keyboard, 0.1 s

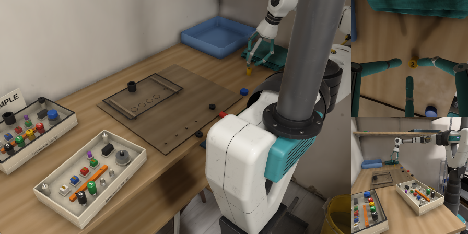R 334 649 1159, -21 97 14, 39 22 -90, 34, tips 0 -24 200, 20 12 200, -20 12 200. Base. Camera 711, 0 64 77, 100 0 0

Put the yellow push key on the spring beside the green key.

> f3 s1
